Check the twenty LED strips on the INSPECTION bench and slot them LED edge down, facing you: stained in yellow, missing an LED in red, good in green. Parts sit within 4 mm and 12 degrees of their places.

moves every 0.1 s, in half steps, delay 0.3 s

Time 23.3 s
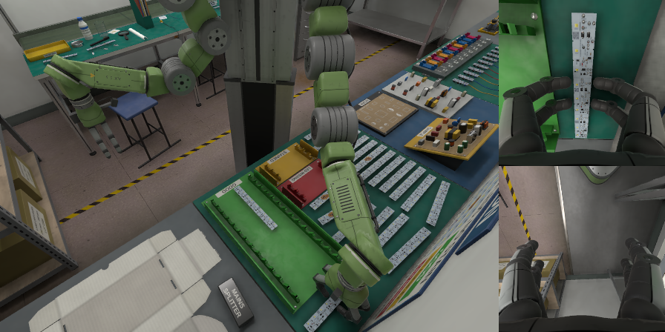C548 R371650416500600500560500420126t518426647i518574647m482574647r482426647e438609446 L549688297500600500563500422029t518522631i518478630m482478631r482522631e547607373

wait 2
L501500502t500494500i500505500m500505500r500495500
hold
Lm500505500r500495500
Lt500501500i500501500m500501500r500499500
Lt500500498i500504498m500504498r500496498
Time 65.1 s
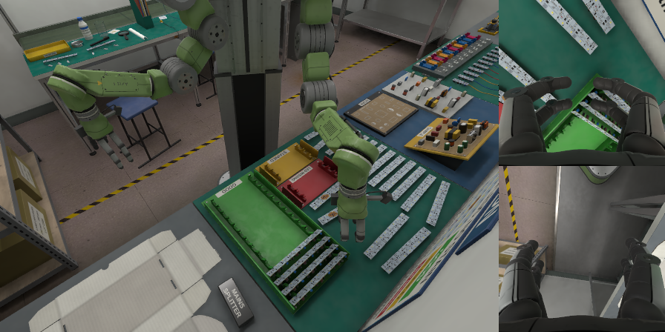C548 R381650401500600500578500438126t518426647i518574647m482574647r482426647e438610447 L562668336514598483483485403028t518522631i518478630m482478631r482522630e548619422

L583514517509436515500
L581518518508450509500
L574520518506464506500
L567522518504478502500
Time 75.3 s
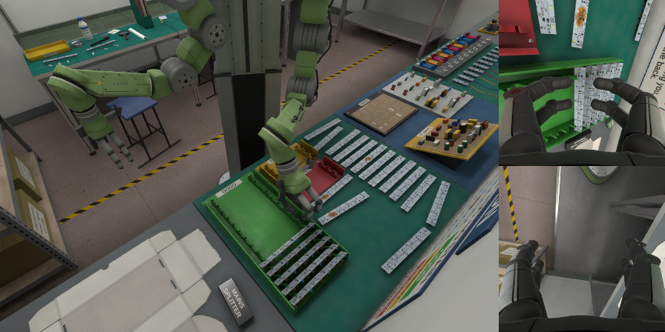C548 R381650401500600500578500438126t518426647i518574647m482574647r482426647e438610447 L534668350529588462556452432028t518522630i518478630m482478630r482522630e540627445

L565508564528498523500
L567512567527500521500
L567516567523500519500
L562522563517500513500
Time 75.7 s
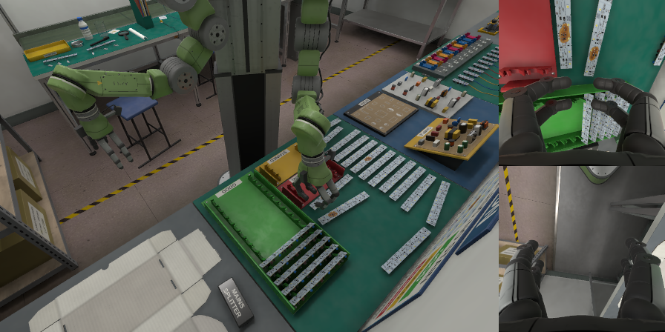C548 R381650401500600500578500438126t518426647i518574647m482574647r482426647e438609447 L546669362514597482562477425028t518522630i518478630m482478630r482522630e544627447

L557524559514498508500
L550524554509498504500
L544524546505500501500
L534520536503500501500
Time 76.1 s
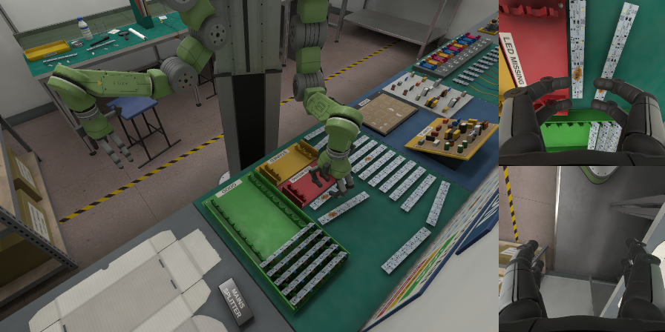C548 R381650401500600500578500438126t518426647i518574647m482574647r482426647e438609447 L557672374503600495563494423028t518522630i518478630m482478630r482522630e547627452

L523514526
L512508516
hold
hold
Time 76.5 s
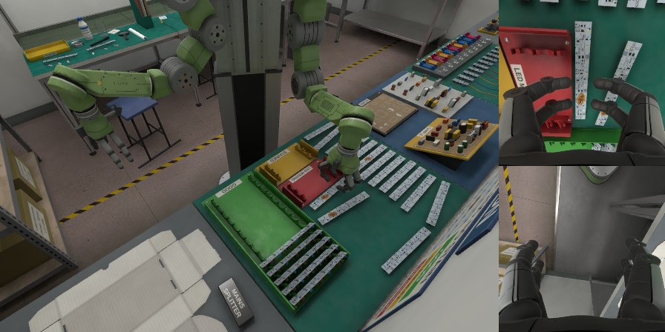C548 R381650401500600500578500438126t518426647i518574647m482574647r482426647e438609447 L567677384500600500564500423028t518522630i518478630m482478630r482522630e547627457

hold
hold
hold
hold
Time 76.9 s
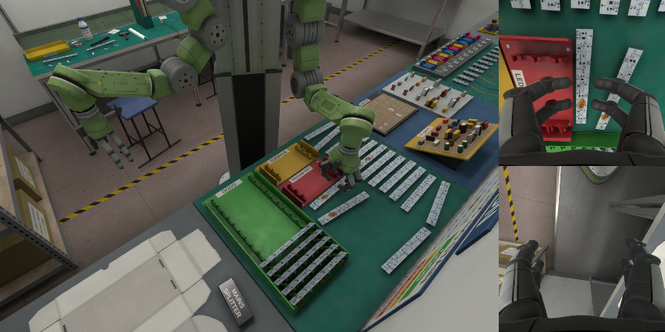C548 R381650401500600500578500438126t518426647i518574647m482574647r482426647e438609447 L568678385500600500564500423028t518522630i518478630m482478630r482522630e547628458

hold
L500500500
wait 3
L497510499
L496522498
L495534496498502501500
L495538496
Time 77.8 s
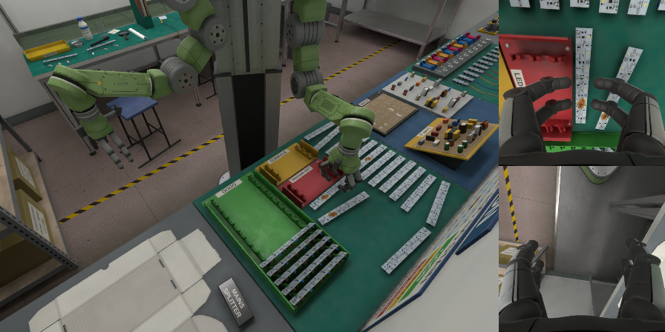C548 R381650401500600500578500438126t518426647i518574647m482574647r482426647e438609447 L567678385500600500564500423028t518522630i518478630m482478630r482522630e547628458

L496534498
L498526501
L499514503
L501504502
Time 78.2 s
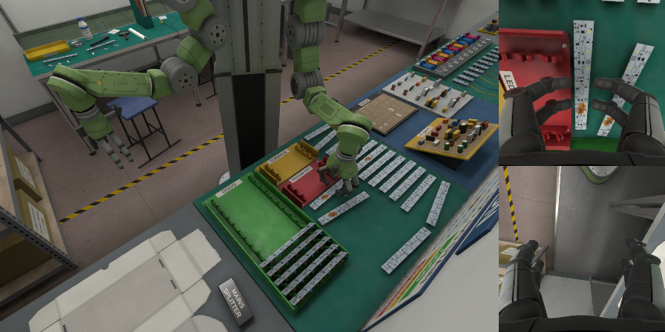C548 R381650401500600500578500438126t518426647i518574647m482574647r482426647e438609447 L566684384500600500563500423028t518522630i518478630m482478630r482522630e547629458

L501500502
hold
hold
hold
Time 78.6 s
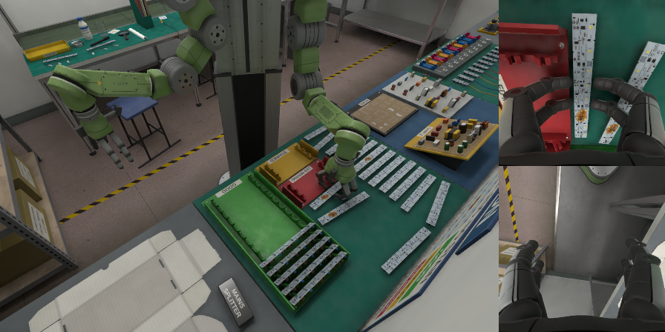C548 R381650401500600500578500438126t518426647i518574647m482574647r482426647e438609447 L566688383500600500563500423028t518522630i518478630m482478630r482522630e546629458

hold
Lt500495500i500504500m500504500r500495500
L502500503502500499500
hold
Lt500497500i500504500m500504500r500495500
Lt500501500i500501500m500501500r500498499
Lt500499499i500504498m500504498r500496498
Li500505497r500496497
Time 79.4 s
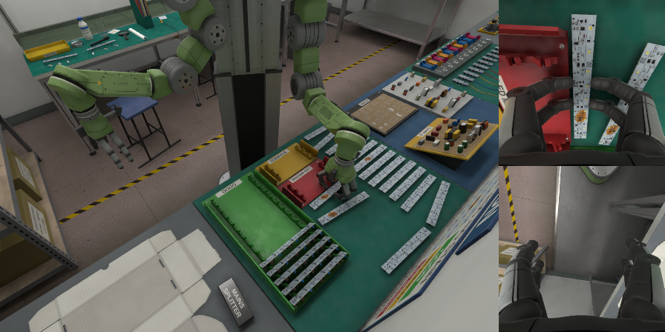C548 R381650401500600500578500438126t518426647i518574647m482574647r482426647e438609447 L566688384500600500563500423021t518518630i518481630m482481630r482518631e547629458

L501498502i500504498m500504498r500496498
L501486502
L503474498
L516464481
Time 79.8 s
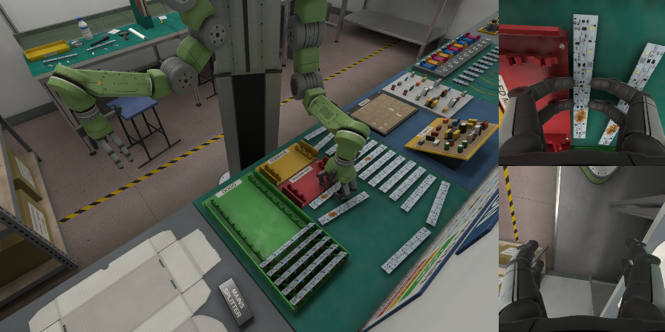C548 R381650401500600500578500438126t518426647i518574647m482574647r482426647e438609447 L566688384500600500563500423020t518518630i518483629m482482630r482517630e547629458

L533462461
L551474438
L564490421500502500500
L570500415
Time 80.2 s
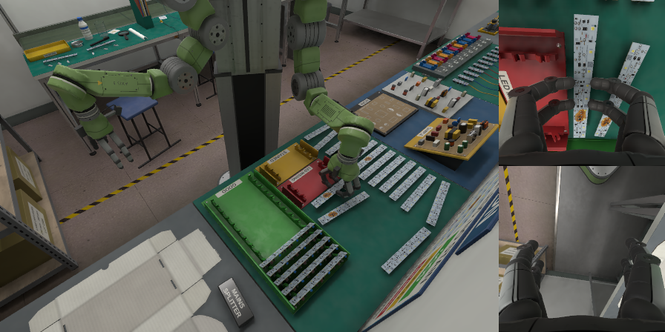C548 R381650401500600500578500438126t518426647i518574647m482574647r482426647e438609447 L568683382500600500563500423019t518518630i518483629m482482629r482517630e547629456

L566504420
L545518447
L522530475
L507532493
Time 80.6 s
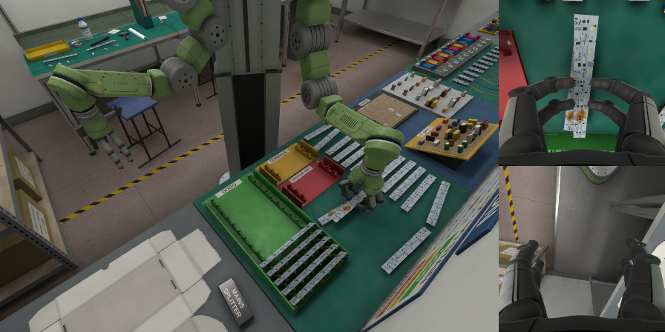C548 R381650401500600500578500438126t518426647i518574647m482574647r482426647e438609447 L581681365500600501563501422019t518518630i518483629m482482629r482517630e554626439

L502524499
L499514503
hold
Lt500498499
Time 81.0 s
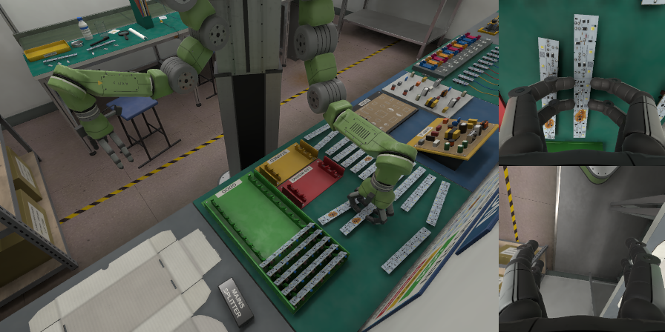C548 R381650401500600500578500438126t518426647i518574647m482574647r482426647e439609447 L586686359500600501563500422019t518518630i518483629m482482629r482517630e558623431

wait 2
L499500503t500499499i500501499m500502499r500498499
L499502503t500501500i500501500m500501500r500499500
Li500499500m500499500r500501500
L501500502t500502500i500498500m500498500r500502500
L501488502t500503500i500497500m500497500r500503500
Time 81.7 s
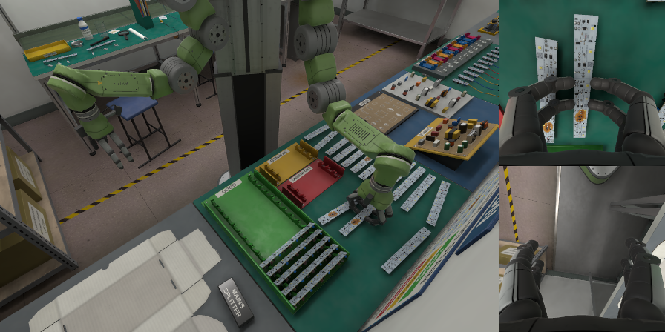C548 R381650401500600500578500438126t518426647i518574647m482574647r482426647e438609447 L586688359500600500563500422019t518518630i518483629m482482629r482517630e557624431

L502474499t500504500i500496500m500496500r500504500
L509458488501500502500t500508501i500491501m500491501r500510501
L518452472504500502500t500512502i500486503m500486504r500514503
L535452446505500504500t500513508i500485509m500484511r500518511
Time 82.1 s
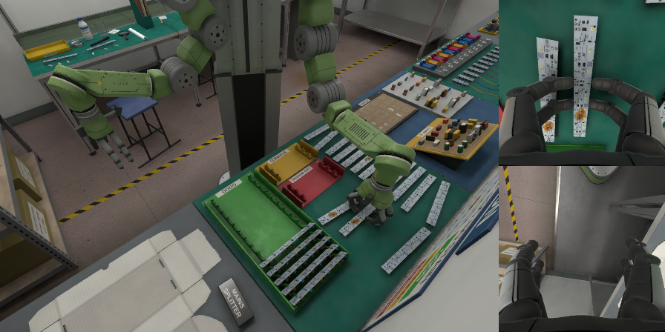C548 R381650401500600500578500438126t518426647i518574647m482574647r482426647e438609447 L586687359500600500563500422023t518520630i518482630m482481629r482518630e557624431

L547462427506500506500t500517516i500481516m500484515r500519516
L549472423506500506500t500517513i500485512m500482512r500515511
L545482432t500517508i500484507m500482507r500516506
L532490452t500517502i500481503m500480503r500518502
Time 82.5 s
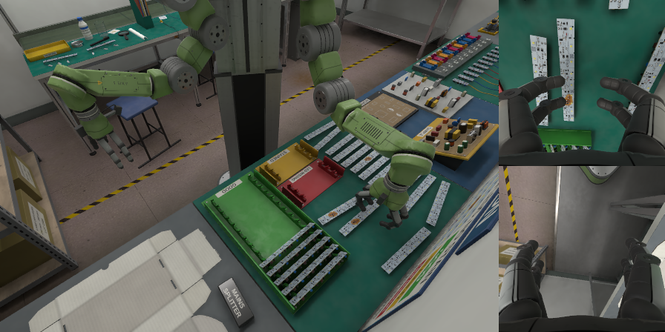C548 R381650401500600500578500438126t518426647i518574647m482574647r482426647e438609447 L590677351498600503563503422052t518534635i518466636m482465637r482535637e561619423

L520494471t500516500i500482501m500484500r500518501
L509496488t500512500m500490500
Lt500506500i500494500r500505500
L499498503500502500500t500503500
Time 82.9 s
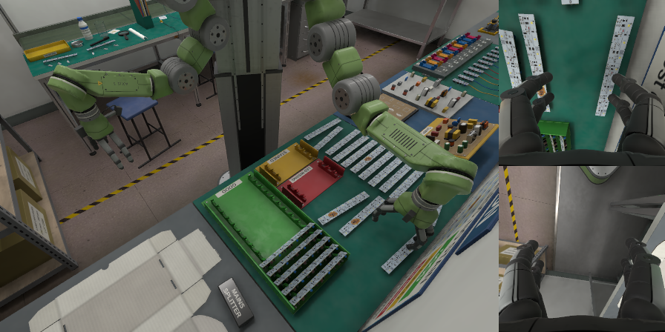C548 R381650400500600500578500438126t518426647i518574647m482574647r482426647e439609447 L599675338496600506563507422096t518556647i518444647m482442647r482557647e570607407

Li500499500
L498500501500500500500t500499500
Lt500499500
L499498503
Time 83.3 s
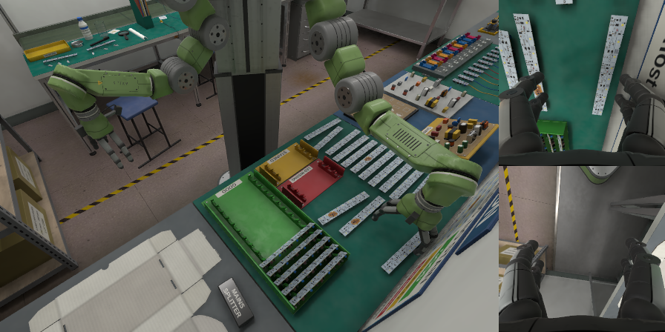C548 R381650401500600500578500438126t518426647i518574647m482574647r482426647e439609447 L599674337496600505562506422114t518565647i518435647m482436647r482565647e571605404

hold
hold
hold
hold
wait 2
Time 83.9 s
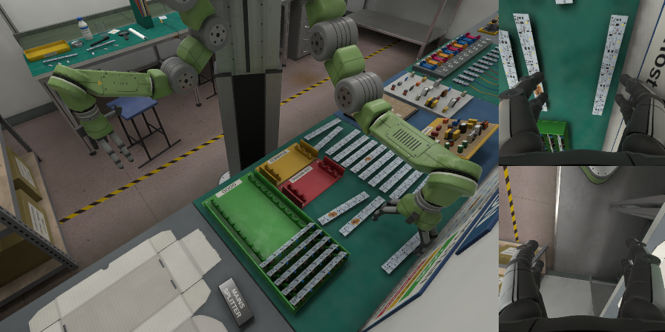C548 R381650401500600500578500438126t518426647i518574647m482574647r482426647e439609447 L599674337496600505562507422113t518564647i518435647m482435647r482565647e571605405

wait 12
L500510500
L502522499
L503532501
L501534502
L495530508
L491520512
L485510521
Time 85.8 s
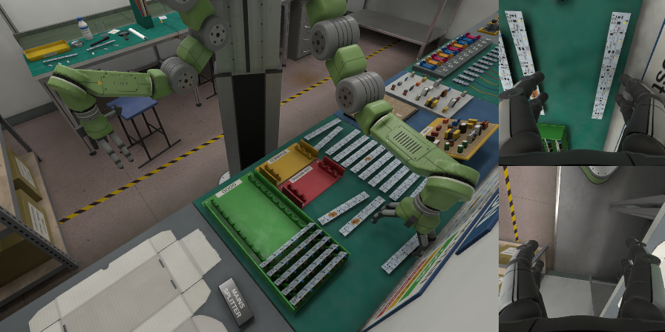C548 R381650401500600500578500438126t518426647i518574647m482574647r482426647e439609447 L599677337496600505562507422113t518564647i518435647m482435647r482565647e571604403

L480502524
L477500528
L479498527
L481498526
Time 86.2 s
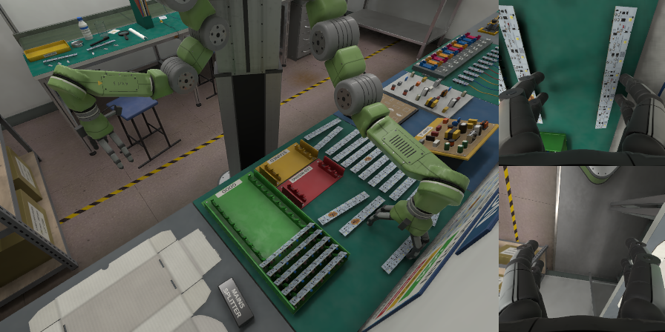C548 R381650401500600500578500438126t518426647i518574647m482574647r482426647e439609447 L598683339496600505562506422113t518564647i518435647m482435647r482565647e570606405

L485498521
L491498512
L497500507
hold
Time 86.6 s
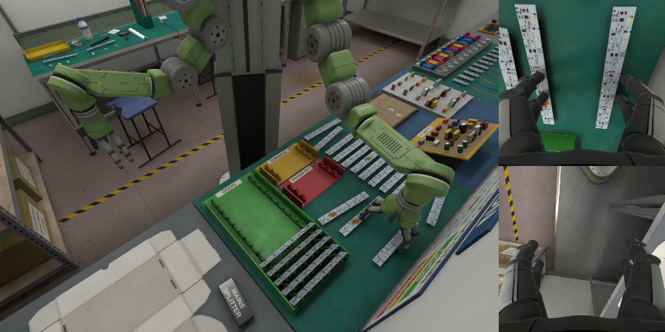C548 R381650401500600500578500438126t518426647i518574647m482574647r482426647e439609447 L594683344496600505562506422113t518564647i518435647m482435647r482565647e566612412

hold
L504488500t500495500i500506500m500505500r500495500
L507478496t500489500i500511500m500511500r500489500
L512476493497500499500t500489500i500512500m500512500r500489500
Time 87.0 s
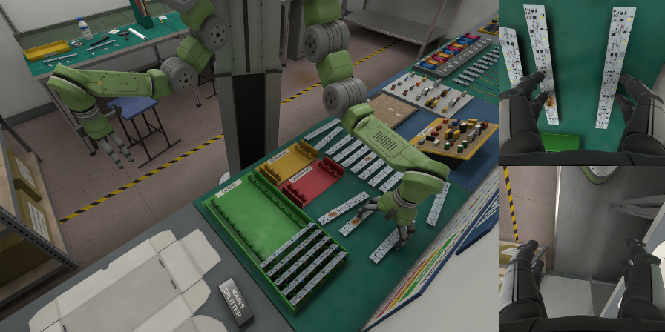C548 R381650401500600500578500438126t518426647i518574647m482574647r482426647e439609447 L593683346496600505562506422113t518564647i518435647m482435647r482565647e565614413

L515482493496500498500t500492500i500512500m500511500r500489500
L516488492t500495500i500512499m500512500r500489500
L515494493t500496500i500512495m500512496r500488497
L513496494499500498500t500495500i500512490m500512492r500488493
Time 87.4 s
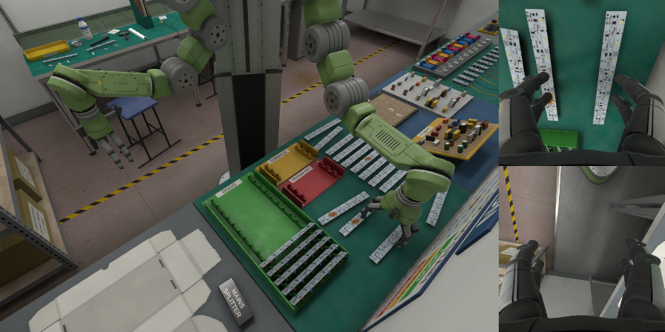C548 R381650401500600500578500438126t518426647i518574647m482574647r482426647e439609447 L594680344496600505562506422095t518555647i518445647m482444647r482556647e566613413

L511498495t500493499i500513485m500512486r500488487
L511496495496500498500t500491496i500512489m500511488r500488487
L511496495t500491492i500511493m500511491r500489490
L511496495t500491489i500510498m500510496r500490495
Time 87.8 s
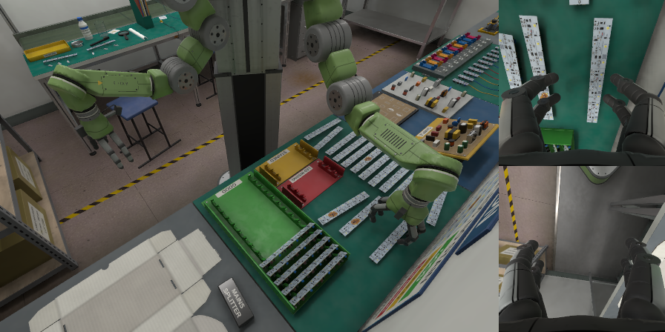C548 R381650401500600500578500438126t518426647i518574647m482574647r482426647e439609447 L597679343497600503562504422074t518549647i518460642m482459643r482542644e568611411

L513496494497500499500t500488487i500506499m500508498r500491498
L511498495t500489492i500504500m500505500r500495500
L511496495498500497500t500492495i500502500m500503500r500497500
L511496495498500497500t500494499
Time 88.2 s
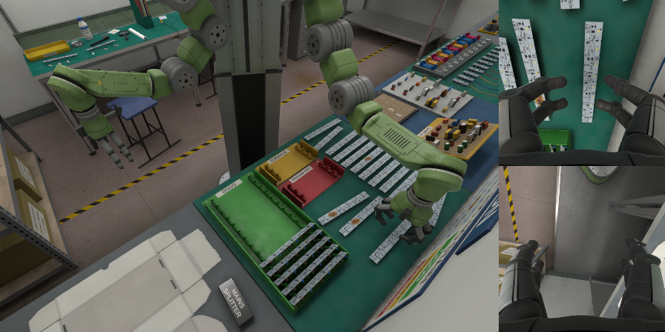C548 R381650401500600500578500438126t518426647i518574647m482574647r482426647e439609447 L600678341498600502562502422049t518538639i518474631m482473631r482528631e569610410

L511496498t500495500
Lt500496500
hold
hold
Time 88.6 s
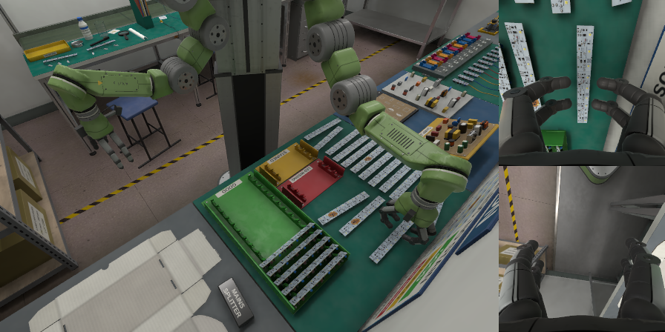C548 R381650401500600500578500438126t518426647i518574647m482574647r482426647e439609447 L602678340500600500562500422033t518526630i518478631m482478631r482523631e570609409

L500498500
hold
hold
hold
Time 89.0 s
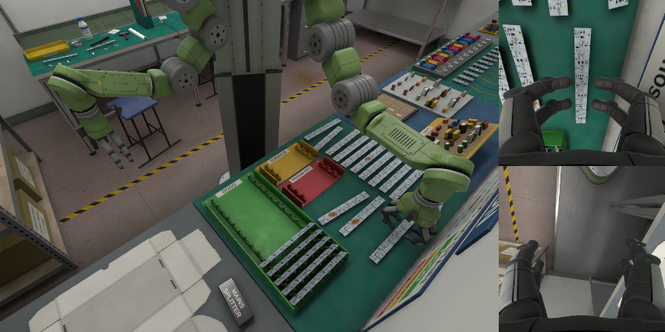C548 R381650401500600500578500438126t518426647i518574647m482574647r482426647e439609447 L603678340500600500562500422029t518523631i518478631m482478631r482522631e570609409

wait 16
L497508502
L493520500
L493534500
L495538499497500499500
L496534500
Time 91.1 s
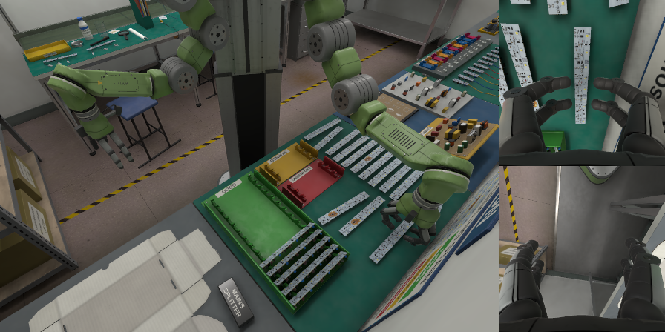C548 R381650401500600500578500438126t518426647i518574647m482574647r482426647e439609447 L603679339500600500562500422029t518523631i518478631m482478631r482522631e570609409

L498526501
hold
L499504503
hold
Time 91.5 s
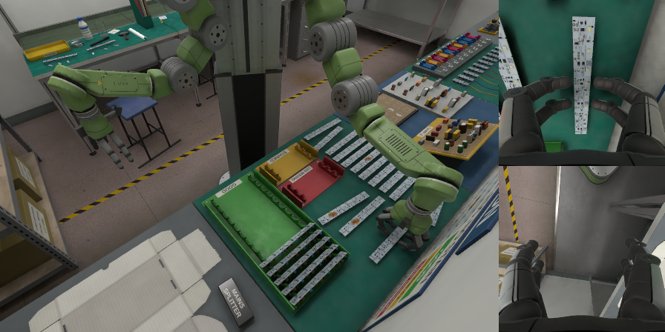C548 R381650401500600500578500438126t518426647i518574647m482574647r482426647e439609447 L602686339500600499562499422029t518523631i518478631m482478631r482522631e570609408

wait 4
Lt500496500i500505500m500505500r500495500
L502500503
Lt500496500i500505500m500505500r500495500
Lt500497500i500505500m500505500r500495500
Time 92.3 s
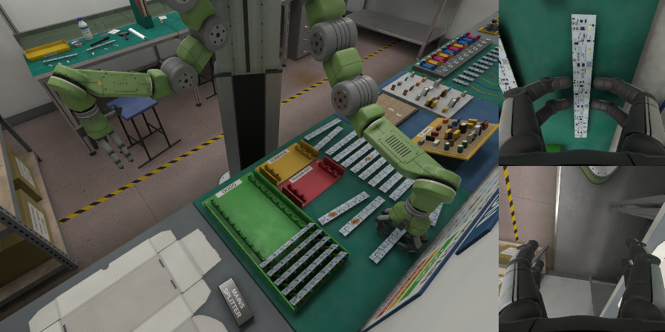C548 R381650401500600500578500438126t518426647i518574647m482574647r482426647e439609447 L602688339500600499562499422029t518522631i518478631m482478631r482522631e570609408

Lt500501500i500501500m500501500r500499500
Lt500500499i500504498m500504498r500496498
L498500501503500501500t500499498i500505497m500505497r500495497
L498498501t500498498
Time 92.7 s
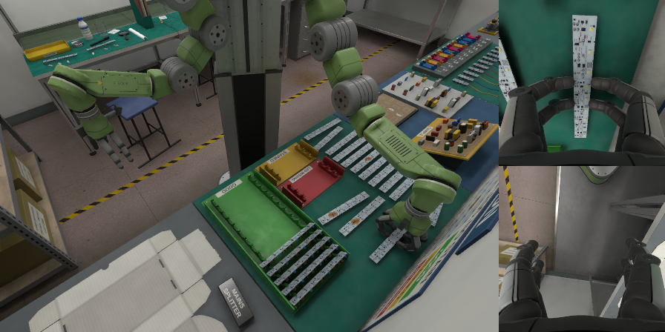C548 R381650401500600500578500438126t518426647i518574647m482574647r482426647e439609447 L602688339500600499562499422021t518519631i518482631m482482631r482518631e570609408

L498486501500500500500i500504498
L498472504i500503499
L499444503
L498424504500504500500
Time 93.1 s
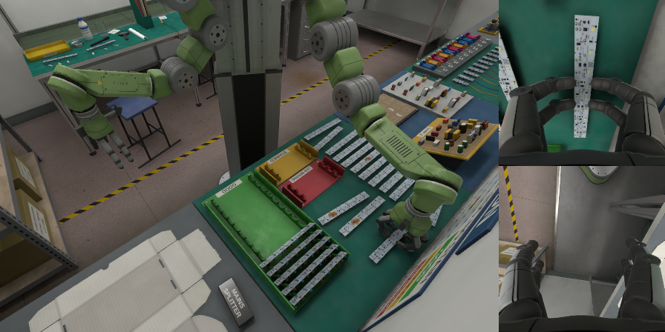C548 R381650401500600500578500438126t518426647i518574647m482574647r482426647e439609447 L602687339500600500562500422019t518519630i518484630m482483630r482518630e570608407

L488418512495522496500
L476428522493542493500
L464450534492562486500
L459468537490574483500
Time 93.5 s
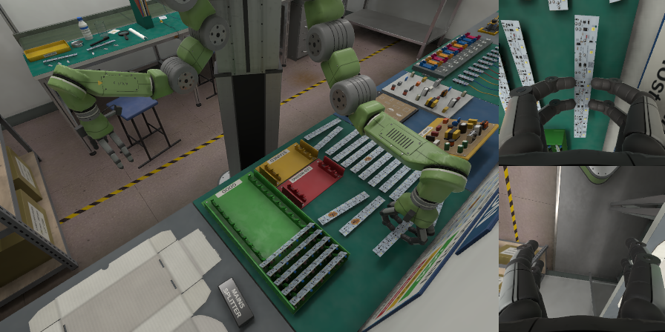C548 R381650401500600500578500438126t518426647i518574647m482574647r482426647e439609447 L602675339501600499561499420019t518519630i518484630m482483630r482518630e569610410

L457484541490580480500
L456490539494580478500
L456494539496578474500
L457496538495576473500
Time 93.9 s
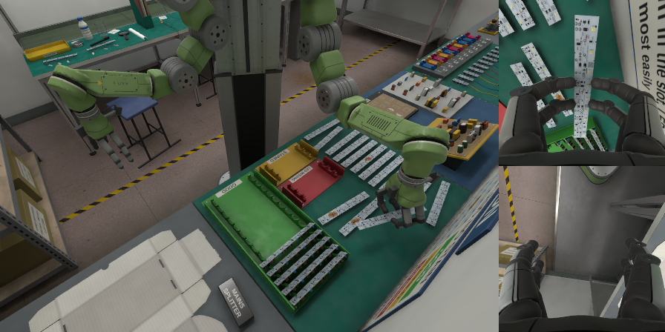C548 R381650401500600500578500438126t518426647i518574647m482574647r482426647e439609447 L595666345508599489520488403019t518519630i518484630m482483630r482518630e562616421

L457500538497576472500
L457502538500574469500t500499500
L458500539502574466500
L458500539504574465500
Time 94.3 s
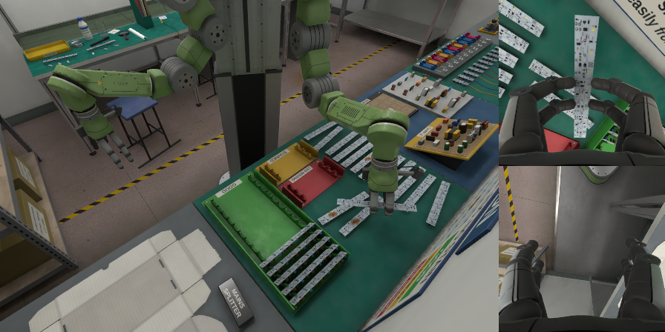C548 R381650401500600500578500438126t518426647i518574647m482574647r482426647e438609447 L587665352517596479469485406019t518519630i518484630m482483630r482518630e554623436

L460500538505572462500
L459502537505570462500
L457502538508568460500
L458502539509568457500
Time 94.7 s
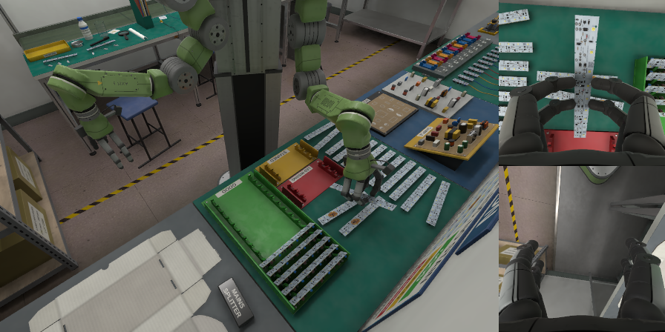C548 R381650401500600500578500438126t518426647i518574647m482574647r482426647e438609447 L577665360526591468419502441019t518519630i518484630m482483630r482518630e548626452

L460502538510566454500
L460504538511564453500
L459504537515562451500r500495497
L459506537515560448500
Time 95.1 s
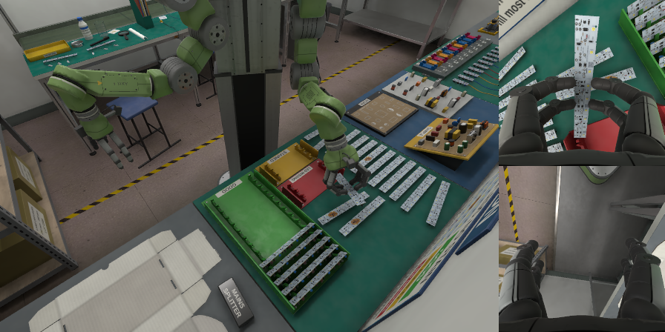C548 R381650401500600500578500438126t518426647i518574647m482574647r482426647e438609447 L569665368535583457406532486019t518519630i518484630m482483630r482518630e546626468

L459510537517558447500
L462516537517554447500
L470532528514542458500
L481548519509528473500
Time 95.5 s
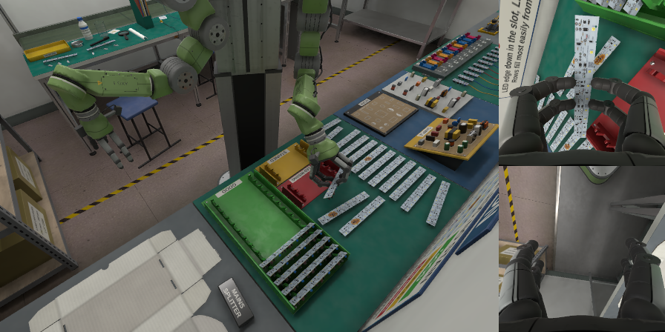C548 R381650401500600500578500438126t518426647i518574647m482574647r482426647e438609447 L561666375542574448427562529019t518519630i518484630m482483630r482518630e550624481

L490548511506514487500m500503499
L496538505
L500520500
hold
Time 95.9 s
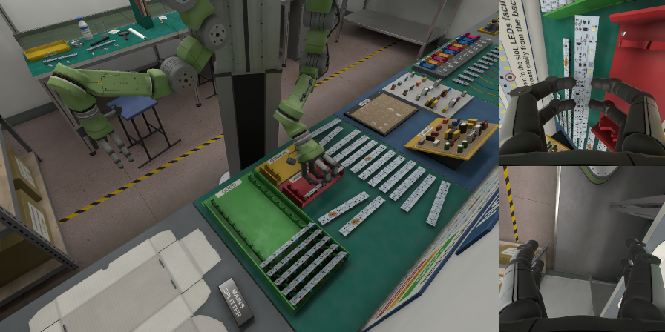C548 R381650401500600500578500438126t518426647i518574647m482574647r482426647e438609447 L555671379546567442456574550019t518519630i518484630m482483630r482518630e557622486

hold
hold
hold
L497504507500500504500
L495510510502498508500
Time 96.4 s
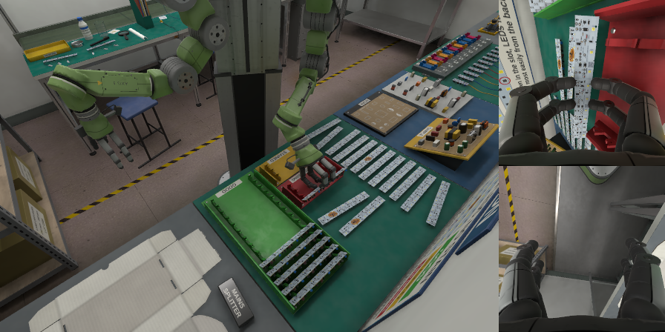C548 R381650401500600500578500438126t518426647i518574647m482574647r482426647e438609447 L555677380547567442458574552019t518519630i518484630m482483630r482518630e557623485

L493514511502498508500
L493514511
L493514511r500494497
L495512510
L497508507
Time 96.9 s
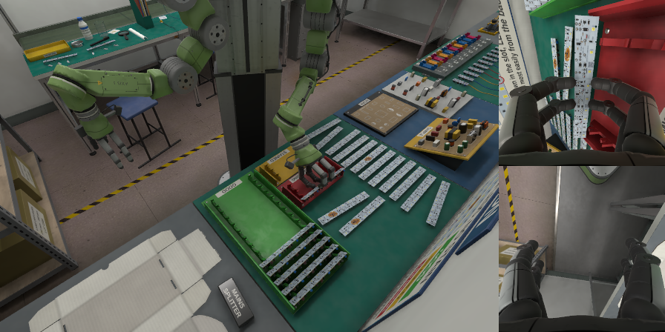C548 R381650401500600500578500438126t518426647i518574647m482574647r482426647e438609447 L554678381544569443455572553019t518519630i518484630m482483630r482518630e558623486

hold
L499500503r500495497
hold
hold
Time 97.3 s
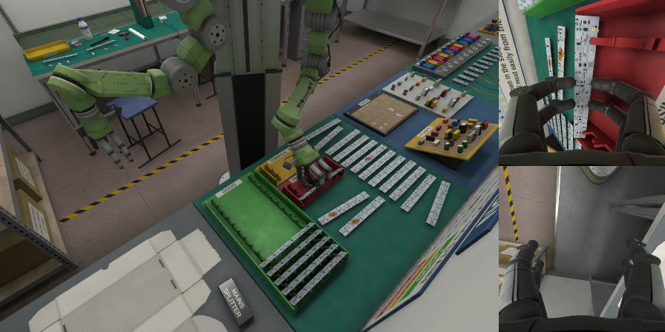C548 R381650401500600500578500438126t518426647i518574647m482574647r482426647e438609447 L553681383544570443454572553019t518519630i518484630m482483630r482517630e559623486

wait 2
Li500502499m500502499r500497498
L498502501i500501500m500501500r500500499
Lt500501500i500499500m500499500r500501500
L498500504t500502500i500498500m500498500r500502500
L494490509t500504500i500497500m500497500r500503500
L491478512i500497500r500504500
L492456514499498503500i500497500m500498500
L499438514498494508500m500498500
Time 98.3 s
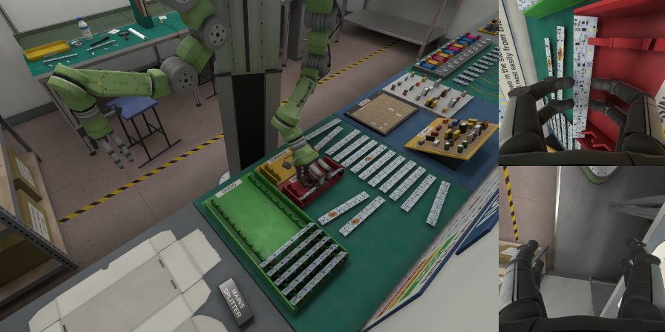C548 R381650401500600500578500438126t518426647i518574647m482574647r482426647e438609447 L552681383544570443454572553022t518520630i518482630m482481630r482518630e559623486

L519444507494476525500i500498500
L539464502493456542500t500500501
L550482498492444552500
L553490495493440554500
